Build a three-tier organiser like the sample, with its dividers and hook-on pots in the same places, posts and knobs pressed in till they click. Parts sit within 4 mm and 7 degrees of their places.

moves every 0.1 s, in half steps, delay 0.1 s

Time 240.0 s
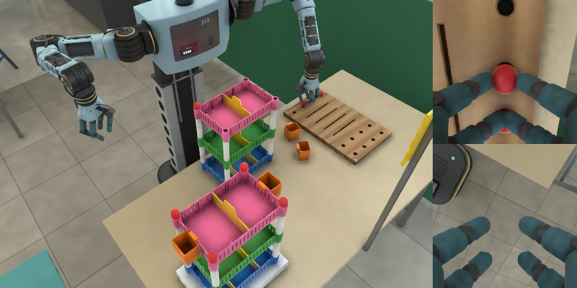C547 R394705455500600500460500408023t519480631i519520631m481520631r481480631e347665514 L588776570500600500437500578015t519516630i519484631m481495626r481505626e571669622

L490388421500508500500
L489402389500510500500
L490420366502510501500
L489428355502512501500
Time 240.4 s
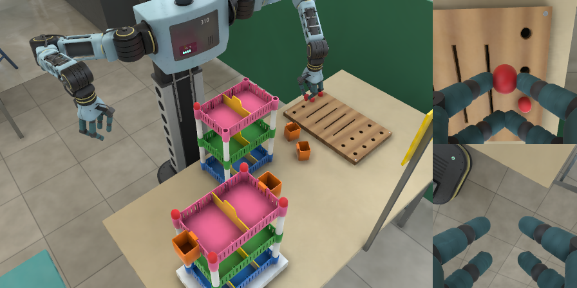C547 R393705455500600500460500408023t519480631i519520631m481520631r481480631e347665514 L587758556501600500440500580015t519516630i519484631m481495626r481505626e569667624

L489432352499512502500
L486432352499512502500
L483430355497512500500
L479430357498514499500e530488374
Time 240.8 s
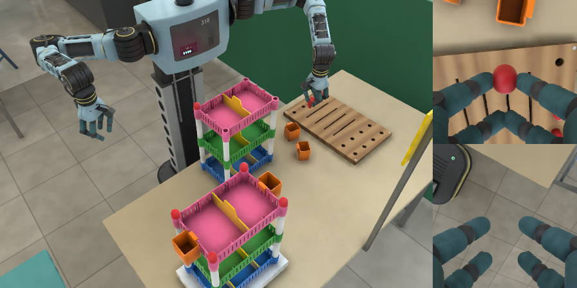C547 R394705455500600500460500408023t519480631i519520631m481520631r481480631e347665514 L585746531500600501446499584015t519516630i519484631m481495626r481505626e579669606

L471428361498514499500e519482375
L461426363498514499500e511476373
L448424370498514499500
L436424378498514499500
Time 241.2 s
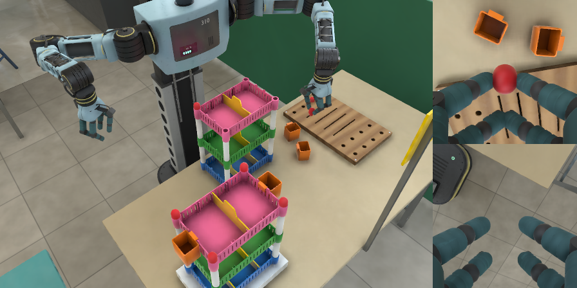C547 R394705455500600500460500408023t519480631i519520631m481520631r481480631e347665514 L580734506500600501453500588015t519516630i519484631m481495626r481505626e583666584

L422422385500514500500
L412424394499514502500
L401424403497514500500e464470397
L389424414497512500500e456462400
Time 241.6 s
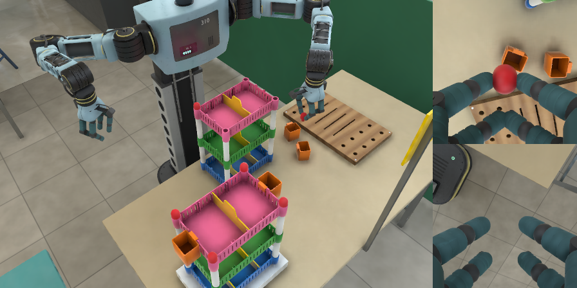C547 R393705455500600500460500408023t519480631i519520631m481520631r481480631e347665514 L566720486500600501461499592015t519516630i519484631m481495626r481505626e580662563

L380426425498512499500
L374428435500512500500
L369430444499514502500
L367432450499514502500
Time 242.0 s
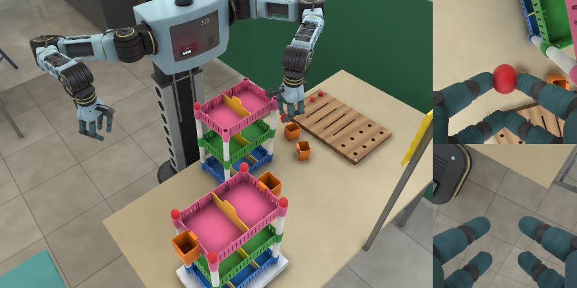C547 R393705455500600500460500408023t519480631i519520631m481520631r481480631e347665514 L546708472501600501468499595015t519516630i519484631m481495626r481505626e571656546

L363432455499512502500e423464424
L363434455499512502500
L363432458497512500500
L366438457497512500500
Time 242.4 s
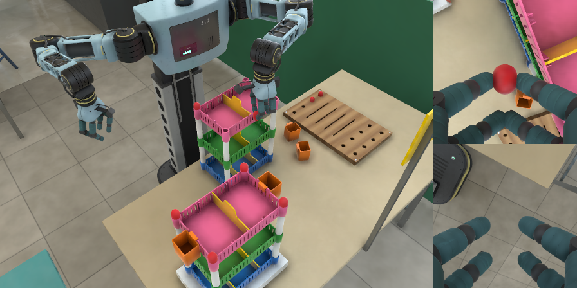C547 R393705455500600500460500408023t519480631i519520631m481520631r481480631e347665514 L522696463500600501475499597015t519516630i519484631m481495626r481505626e558650533

L380456462500510500500
L402480470500510500500
L439510482
L471528494e479510488
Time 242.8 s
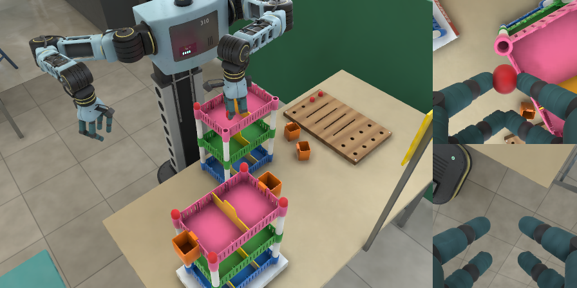C547 R393705455500600500460501408023t519480631i519520631m481520631r481480631e347665514 L502689456501600501482499598015t519516630i519484631m481495626r481505626e541647522

L494528500e498506499
hold
hold
L499500504499500502500
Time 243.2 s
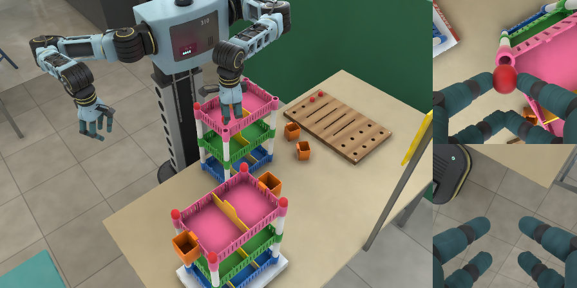C547 R394705455500600500460500408023t519480631i519520631m481520631r481480631e347665514 L500693456501600501482500598015t519516630i519484631m481495626r481505626e538648521

hold
hold
L502508504
L500520503
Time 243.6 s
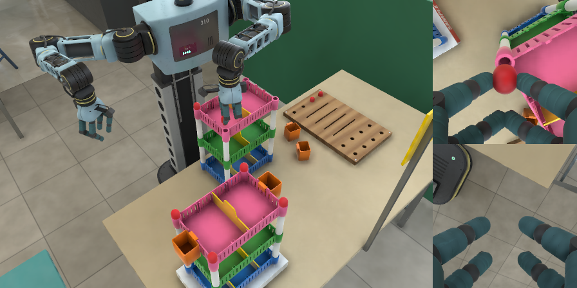C547 R393705455500600500460501408023t519480631i519520631m481520631r481480631e347665514 L499693456500600500482500598015t519516630i519484631m481495626r481505626e539648521

L500528503
L500530503499500502500
L500530503
L502530504
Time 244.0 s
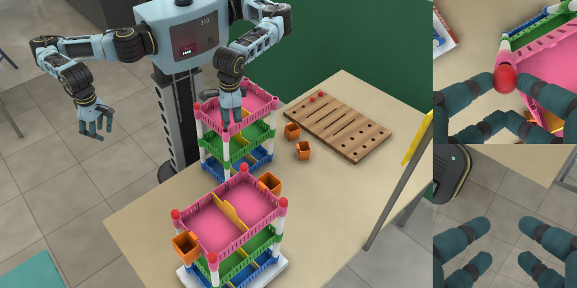C547 R393705455500600500460501408023t519480631i519520631m481520631r481480631e347665514 L499698456500600500482500598015t519516630i519484631m481495626r481505626e539650521

L503530503
L503530503
L500530503
L500526503
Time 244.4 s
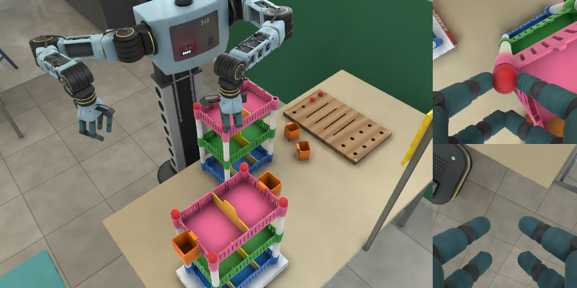C547 R393705455500600500460501408023t519480631i519520631m481520631r481480631e347665514 L500704456500600500482500598015t519516630i519484631m481495626r481505626e541653521

L500522503
L500520503
hold
hold
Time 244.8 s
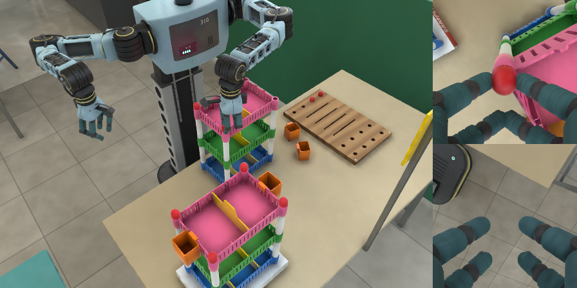C547 R393705455500600500460500408023t519480631i519520631m481520631r481480631e347665514 L499704456498600499482501598015t519515629i519484631m481495626r481505626e541654521

L500524503t500469482i500547464m500532474r500468474
L500528503t500467480i500548460m500534471r500466471
L502528501r500466470
Lt500467479m500534470
hold
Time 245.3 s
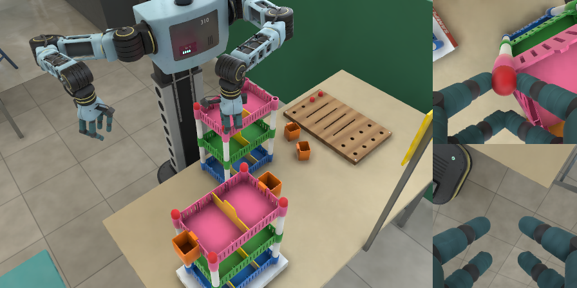C547 R393705455500600500460500408023t519480631i519520631m481520631r481480631e347665513 L499705456498600498482501598014t519515629i519484630m481496626r481505626e542654521

hold
L502516501t500482492i500530485m500519488r500480488
L502508501t500501500i500501500m500499500r500499500
L502502501t500502500i500498500m500498500r500502500
L502498501t500504500i500496500m500497500r500504500
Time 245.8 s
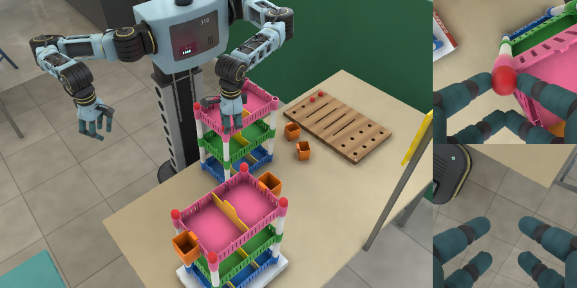C547 R393705455500600500460500408023t519480631i519520631m481520631r481480631e347665514 L499705456498600499482501598018t519516629i519482630m481494627r481506627e541654521

L500490503t500508501i500492500m500489502r500512502
L499482504t500510501m500486503r500514503
L500464506t500507501m500486503r500513503
L508446506t500502501m500490502r500509502e493472502
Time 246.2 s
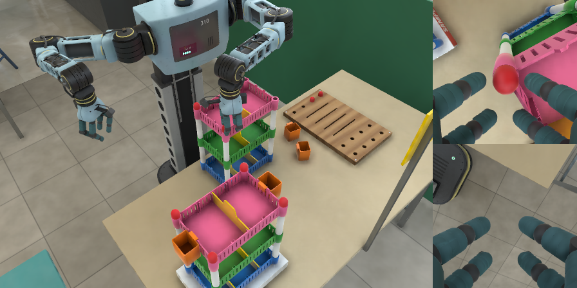C547 R393705455500600500460501408023t519480631i519520631m481520631r481480631e347665514 L499703456499600500482500598034t519526630i519475631m481483629r481518629e541654521

L535434517500496500500t500499501m500494502r500506502e518466515
L572440529500494500500m500496501r500504501e550468534
L607474543500492500500
L631512553500490500500
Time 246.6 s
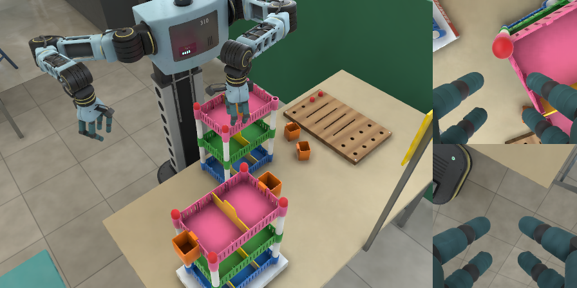C547 R393705455501600500460501408023t519480631i519520631m481520631r481480631e347665514 L507693458500600499480501598035t519526631i519474631m481475631r481525631e544649523

L641540556502488501500
L644550556503488500500e591526575
L642554555503488500500e580528576
L640554558501488498500e572526579
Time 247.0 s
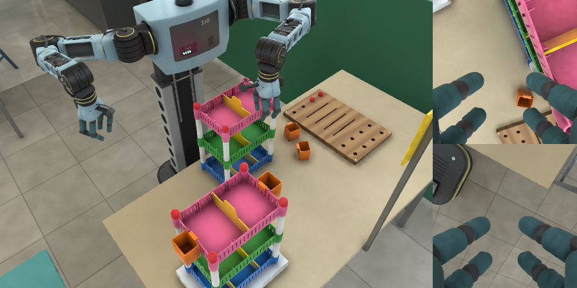C547 R394705455500600500460501408023t519480631i519520631m481520631r481480631e347665514 L528698466499600499474500597035t519526631i519474631m481474631r481525631e561651535

L639554562501488498500e565530584
L638554566501488498500e557528585
L633556575501488498500e550526589
L626556583500486500500e545526598
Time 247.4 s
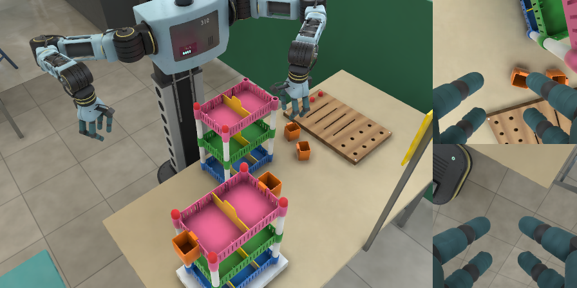C547 R393705455501600500460501408023t519480631i519520631m481520631r481480631e347665514 L555709477499600500467500594035t519526631i519474631m481474631r481525631e573656550

L617558594500486500500e538524600
L608558602501486498500
L596560612501488498500
L587558620501488498500
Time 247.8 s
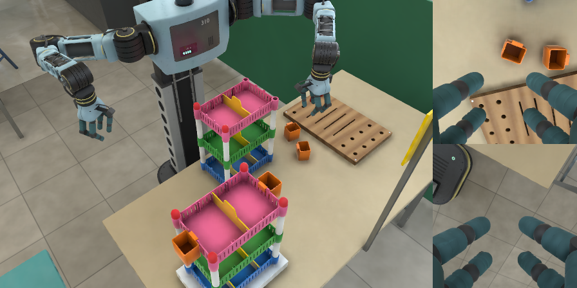C547 R393705455501600500460501408023t519480631i519520631m481520631r481480631e347665514 L575719493499600500459500591035t519526631i519474631m481474631r481525631e581660568

L575558628501486498500
L564556635501486498500
L552556640501488498500
L543554644500488500500
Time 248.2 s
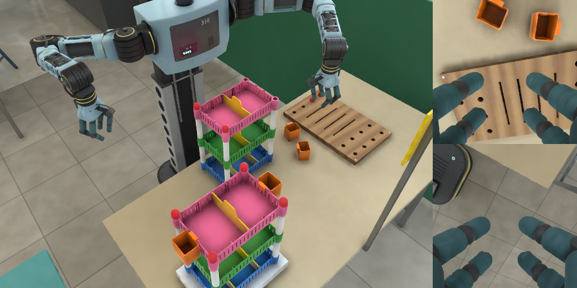C547 R393705455500600500460501408023t519480631i519520631m481520631r481480631e347665514 L588729515500600499452500588035t519526631i519474631m481474631r481525631e582665589

L534554646502488501500
L525552650502488501500
L520552650503488500500
L520552650501488498500
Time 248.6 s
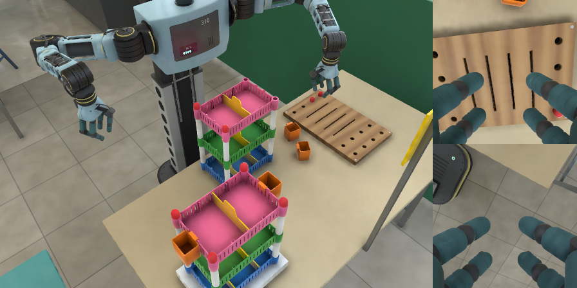C547 R394705455500600500460501408023t519480631i519520631m481520631r481480631e347665514 L594739541500600499446500584035t519526631i519474631m481474631r481525631e577667611

L518554649501488498500e434498594
L518558646503488500500
L517576632502490501500
L515594612502490501500
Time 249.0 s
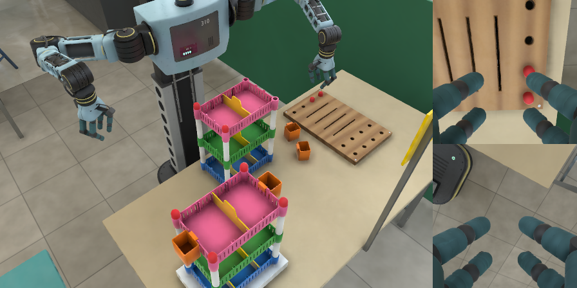C547 R393705455500600500460501408023t519480631i519520631m481520631r481480631e347666513 L597747563500600500441500581035t519526631i519474631m481474631r481525631e566666628

L511606580
L507604550501496498500
L503586524
L501564508
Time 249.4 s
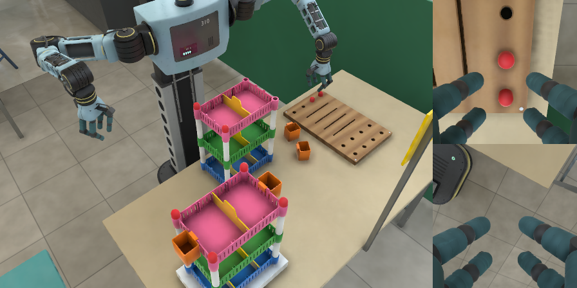C547 R393705455500600500460500408023t519480631i519520631m481520631r481480631e347666513 L600767580499600500437500578035t519526631i519474631m481474631r481526631e564666630

L499536502
hold
hold
hold
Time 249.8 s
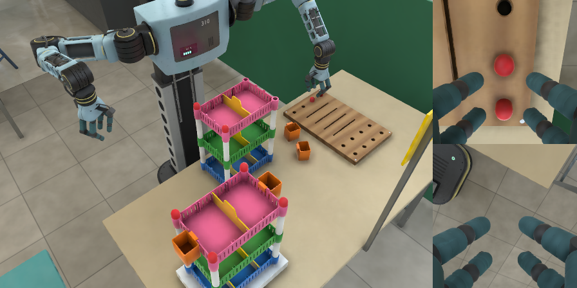C547 R394705455500600500460500408023t519480631i519520631m481520631r481480631e347666513 L600773580500600500437500578035t519526631i519474631m481474631r481526631e567667627

L500518500
L500536500
L500548500
L500544500
L499530502
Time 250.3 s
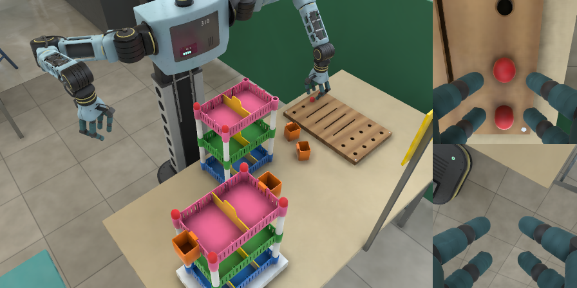C547 R393705455500600500460500408023t519480631i519520631m481520631r481480631e347666513 L600778580500600500437500578035t519526631i519474631m481474631r481526631e569668624

hold
hold
hold
hold
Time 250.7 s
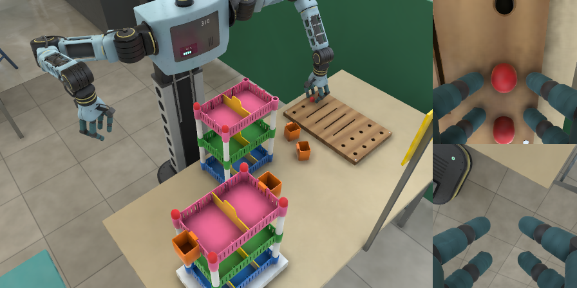C547 R394705455500600500460500408023t519480631i519520631m481520631r481480631e347666513 L600782580500600500437500578035t519526631i519474631m481474631r481526631e571670622

Lt500494500i500505500m500505500r500494500
Lt500488500i500511500m500511500r500488500
Lt500488500i500511500m500511500r500488500
Lt500495500i500510500m500509500r500495500
Lt500501500i500499500m500504500r500496500
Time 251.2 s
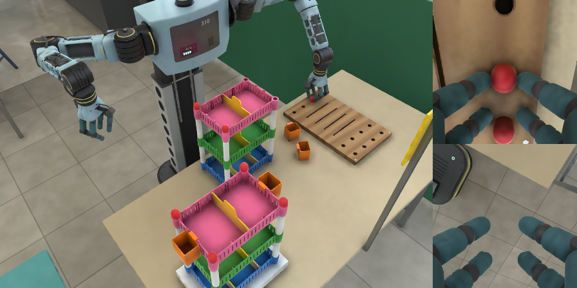C547 R394705455500600500460500408023t519480631i519520631m481520631r481480631e347666513 L600782580500600500437500578019t519517631i519481631m481483631r481516631e571669622

Lt500494498i500507498m500505498r500494498
Lt500483493i500522490m500518491r500479490
Lt500475488i500535481m500530482r500469481
Lt500474486i500538476m500528481r500472480
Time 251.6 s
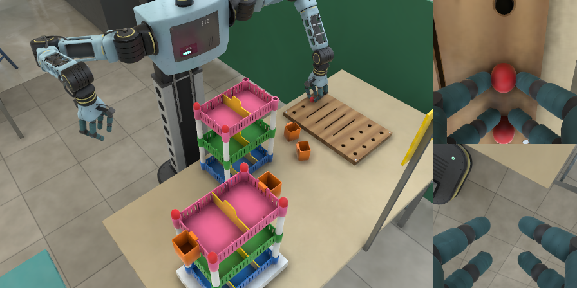C547 R393705455500600500460500408023t519480631i519520631m481520631r481480631e347666513 L600782580500600500437500578017t519515631i519482631m481492628r481507629e571669622

Li500539476r500474482
Lr500475482
hold
hold
L500474500
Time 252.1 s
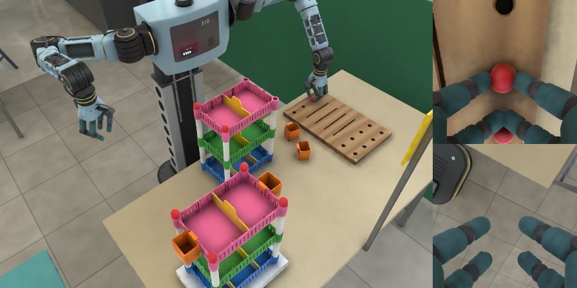C547 R393705455500600500460500408023t519480631i519520631m481520631r481480631e347666513 L600782580500600500437500578015t519513630i519482631m481494627r481504627e571669622

L497446497500502500500
L488406487500508500500
L475380474500516500500
L453374450500528500500
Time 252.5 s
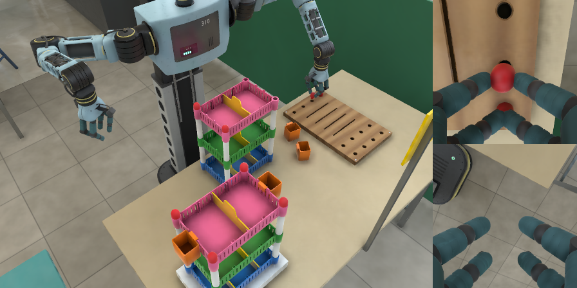C547 R394705455500600500460500408023t519480631i519520631m481520631r481480631e347666513 L599771579500600500439500579015t519513630i519482631m481494627r481504627e567667626

L434384426500540500500e478490523
L420396409500550500500e494502508
L415402402502556501500
L412404402502558501500
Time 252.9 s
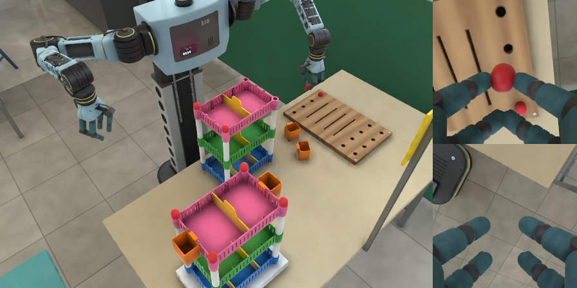C547 R393705455500600500460500408023t519480631i519520631m481520631r481480631e347666513 L588751567501600500459500591015t519513630i519482631m481494627r481504627e562665632

L408406404500556503500
L404406406499556502500
L400406411499558502500
L396406415500558500500
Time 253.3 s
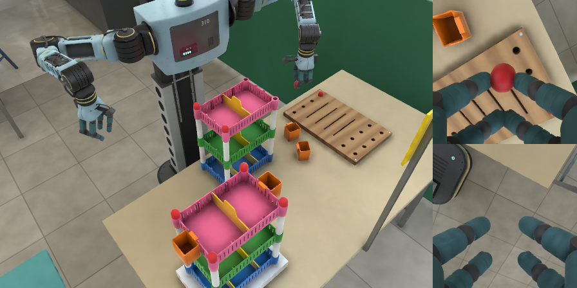C547 R393705455500600500460500408023t519480631i519520631m481520631r481480631e347666513 L574737552500600500488500599015t519513630i519482631m481494627r481504627e567666626

L395406419502558501500
L391406424500558503500
L388406429500558503500
L384406433499558502500e540474363
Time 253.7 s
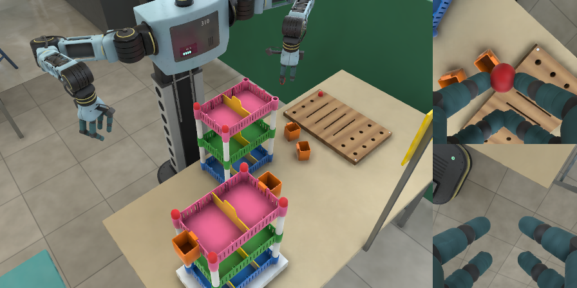C547 R393705455500600500460500408023t519480631i519520631m481520631r481480631e347666513 L554719536501600500526500597015t519513630i519482631m481494627r481504627e577666611

L383406438499556502500t500476488i500539475e527462350
L382406442499556502500e511450344
L382408445502554501500e497448343
L391416450500552503500e481446358
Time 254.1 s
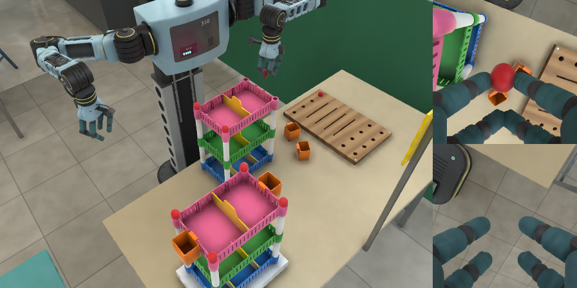C547 R393705455500600500460500408023t519480631i519520631m481520631r481480631e347666513 L534703525501600500556500583015t519513630i519482631m481494627r481504627e582661586

L406430457500544503500e473456380
L434460470499532502500
L460490485499518502500
L483504496
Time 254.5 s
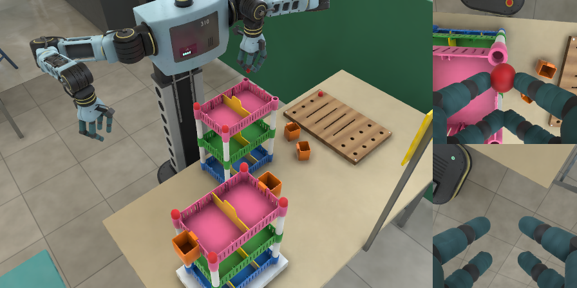C547 R393705455500600500460501408023t519480631i519520631m481520631r481480631e347666513 L519692518501600500574499567015t519513630i519482631m481494627r481504627e579653564

hold
L499502502499502502500
L499500502
hold
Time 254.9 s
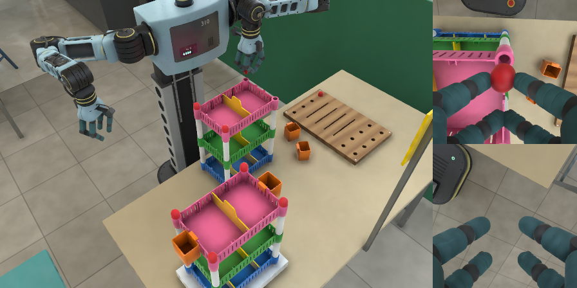C547 R393705455500600500460500408023t519480631i519520631m481520631r481480631e347666513 L518693517500600500576500565015t519513630i519482631m481494627r481504627e578653562

L500500503500500500500
L502510504
L500522506
L500532506
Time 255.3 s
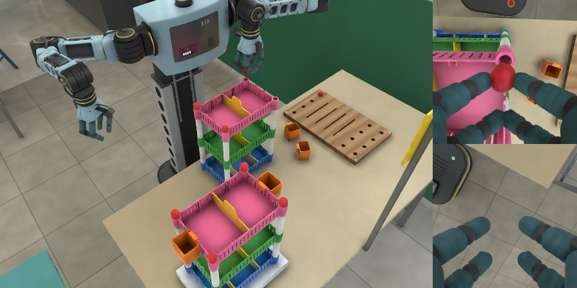C547 R393705455500600500460501408023t519480631i519520631m481520631r481480631e347666513 L518694517500600500576500565015t519513630i519482631m481494627r481504627e578653562

L499534504501500498500
L499534504
L500534503
L500534503t500477489i500540474
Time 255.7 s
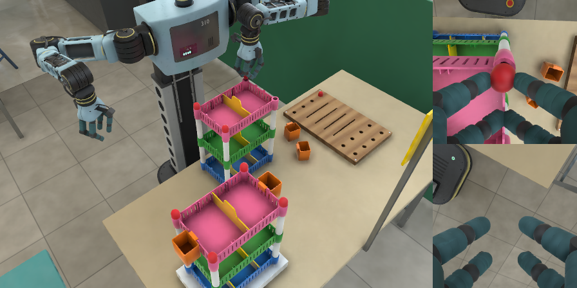C547 R393705455500600500460501408023t519480631i519520631m481520631r481480631e347666513 L518700517501600501576499565015t519513630i519482631m481494627r481504627e578656561

L500534503
L500532503
L502532504
L500530503t500474486i500537477
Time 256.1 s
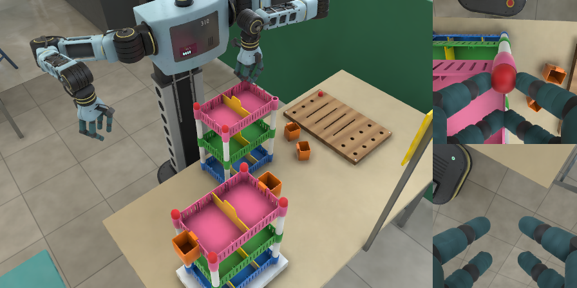C547 R393705455500600500460500408023t519480631i519520631m481520631r481480631e347666513 L518704517500600501576499565015t519515631i519483630m481494627r481504627e579658561

hold
hold
hold
hold
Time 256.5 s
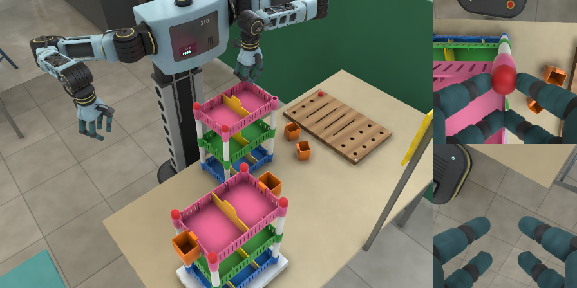C547 R393705455501600500460500408023t519480631i519520631m481520631r481480631e347666513 L517705517500600501576500565015t519514630i519483629m481494627r481504627e579659562

hold
L502516501t500480492i500529487m500520488r500480488
L502508501t500493498i500510497m500507497r500493497
L502502501t500501500i500499500m500499500r500501500
L502498501t500503500i500497500m500497500r500503500
L502494501t500504500i500496500m500495500r500504500
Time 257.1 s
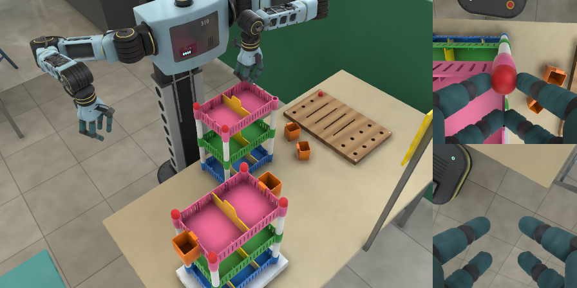C547 R393705455500600500460500408023t519480631i519520631m481520631r481480631e347666513 L518705517500600501576499565018t519516630i519482629m481493628r481505628e579659562

L500486503t500510501i500490501m500487502r500515502
L500466506t500509501m500486503r500516503
L503446505500498500500t500505500i500496501m500488502r500514502e499468507
L520418514500490500500t500501500m500492501r500508501
